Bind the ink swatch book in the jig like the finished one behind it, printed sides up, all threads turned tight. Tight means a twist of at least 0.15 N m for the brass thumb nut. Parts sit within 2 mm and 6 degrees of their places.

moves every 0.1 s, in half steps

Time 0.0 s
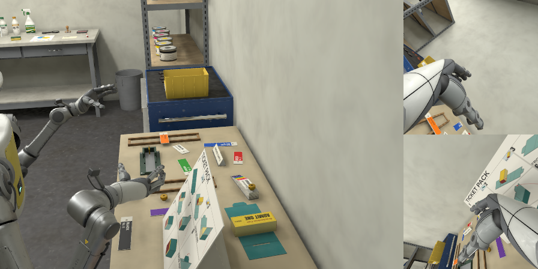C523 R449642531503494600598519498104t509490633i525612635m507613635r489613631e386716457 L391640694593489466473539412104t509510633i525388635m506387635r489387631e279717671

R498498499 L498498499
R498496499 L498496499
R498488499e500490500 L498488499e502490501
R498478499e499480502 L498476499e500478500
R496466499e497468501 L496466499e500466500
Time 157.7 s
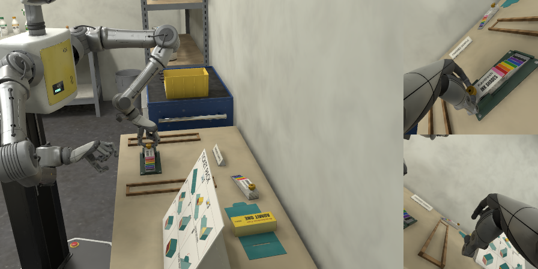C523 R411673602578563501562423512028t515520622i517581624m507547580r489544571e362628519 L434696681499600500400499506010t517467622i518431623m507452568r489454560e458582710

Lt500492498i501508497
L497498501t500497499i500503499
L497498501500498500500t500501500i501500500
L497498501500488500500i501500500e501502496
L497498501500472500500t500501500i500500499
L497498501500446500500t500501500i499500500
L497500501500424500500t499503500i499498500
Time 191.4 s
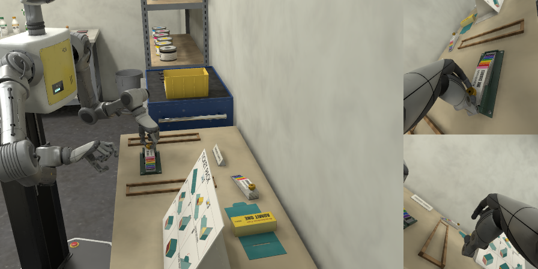C523 R411673602578563501562423512028t515520622i517581624m507547580r489544571e362628519 L434696681500600500422500563009t517468622i518433623m507453575r489456567e355678749

Lt501481494m500500497r500499497
Lt501481494m500500497r500499497
Lt501482494m500500497r500499497
L499498502500502500500t501484495i503516493m500500497r500499497e501502496
L499498502500514500500t500490497i502510496m500499497r500499497e504502493
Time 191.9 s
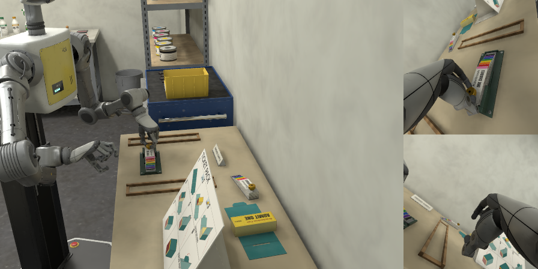C523 R411673602578563501562423512028t515520622i517581624m507547580r489544571e362628519 L434696681500600500423500563009t517468622i518432623m507453570r489455562e355678749

L499498502500530500500t500492498i501508497r500499498e509502491
L500500500500556500500t500492498r500499499e535494514
L498500499500578500500t500492498m500499499
L500500500500592500500t500490497i502510496
L500500500499600502500t500488497i502512495e617458560
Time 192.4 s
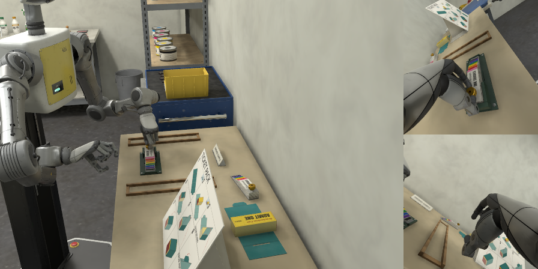C523 R411673602578563501562423512028t515520622i517581624m507547580r489544571e362628519 L434696680500600501466500594011t517469622i518432623m507451568r489453560e367674756

L499500502499604502500t501486496i503514494
L499498502499604502500t501484495i503515493
L498498499499602502500t501482494i503517492
L498500499499602502500t501481493i503518491e604468478
L496498499500604500500t501481493e613454479
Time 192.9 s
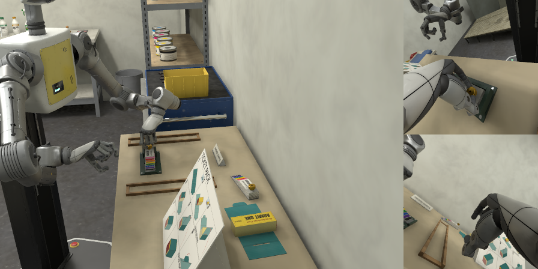C523 R411673602578563501562423512028t515520622i517581624m507547580r489544571e362628519 L434696680500600500546500589010t517468622i518433623m507451567r489453560e396664760

L497498497500604500500t501481493e627432486
L498498499500604500500t501481494e637408487
L498498499502602501500t501481494e637394476
L498498499502602501500t501481494e625394460
L498498499502602501500t502481493e614398443
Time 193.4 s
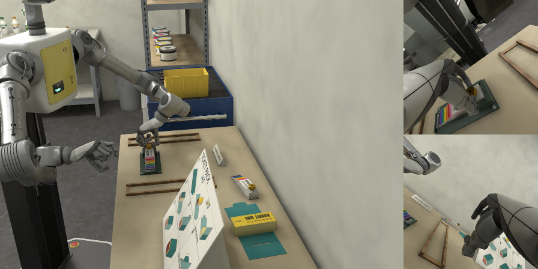C523 R411673602578563501562423512028t515520622i517581624m507547580r489544571e362628519 L434696680500600499600500508010t517468622i520433623m507451567r489453560e428642755

L496498499500604500500t502481493e601400432
L498498499500604500500t502482494e587402424
L497498501500604500500t502482494e574408417
L497500501503602499500t502482494e563414413
L497500501503602499500t502482494e546430418
